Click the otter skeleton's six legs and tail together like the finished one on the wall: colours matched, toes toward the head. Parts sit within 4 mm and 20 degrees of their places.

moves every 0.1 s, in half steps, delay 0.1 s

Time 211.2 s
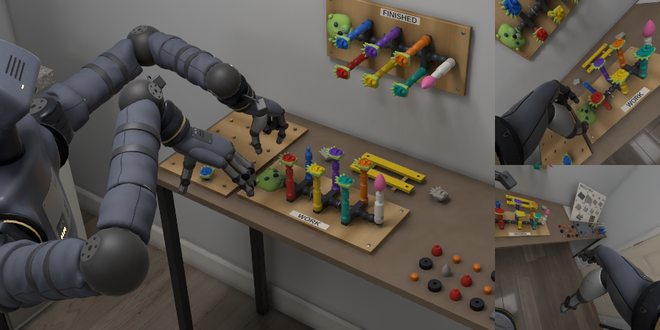C535 R471718545500600500600500506096t515488623i521606624m504606625r487607622l472604602e442688464 L490759637498600499419498441027t515483624i515424625m507456574r490459564l478460558e418719688

L434500534500534500500
L434502534500536500500l500501501
L434504534500536500500
L436508534500534498500
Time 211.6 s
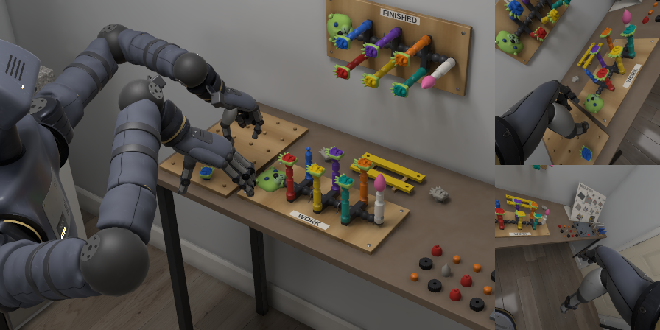C535 R471718545500600500600500506096t515488623i521606624m504606625r487607622l472604602e442688464 L476759644498600500406498465027t515483624i515424625m507456574r490459566l479461559e397723697

L438516532500534498500
L440526531500536500500
L444536529500536500500
L451548525500534500500
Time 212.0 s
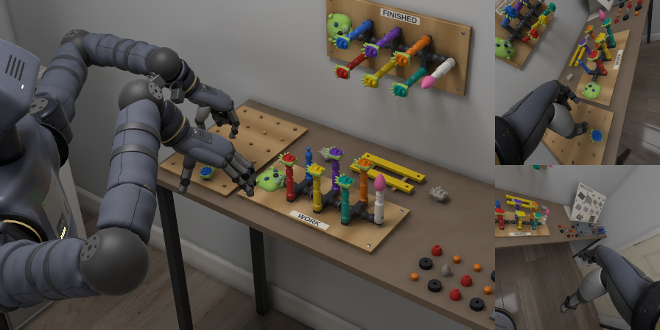C535 R471718545500600500600500506096t515488623i521606624m504606625r487607622l472604602e442688464 L462763651499600500400499491027t515483624i515424625m507456574r490459566l479461560e373728700

L463556520500534500500
L477558513500532500500
L486554507500528500500
L494544504500522500500
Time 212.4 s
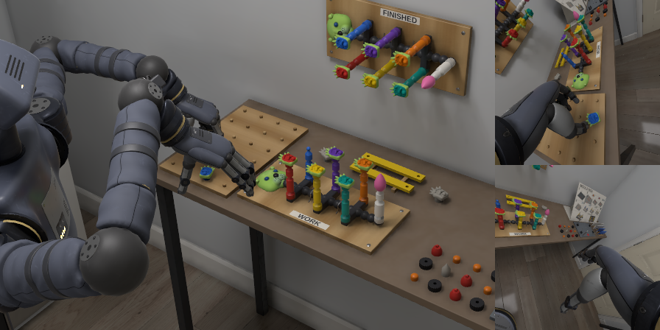C535 R471718545500600500600500506096t515488623i521606624m504606625r487607622l472604602e442688464 L455775655500600500401500516027t515483624i515424625m507456574r490459566l479461560e361729699

L498534502500514500500
L498518500
L500504500500502498500
hold
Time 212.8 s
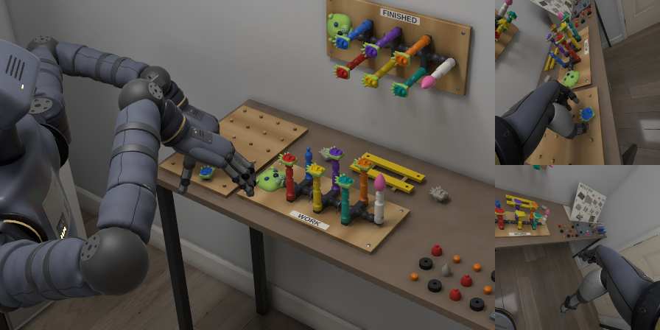C535 R471718545500600500600500506096t515488623i521606624m504606625r487607622l472604602e442688464 L454781655500600500403500525027t515483624i515424625m507456574r490459566l479461560e360728698

hold
L498516500500500502500
L498532498
L500536498
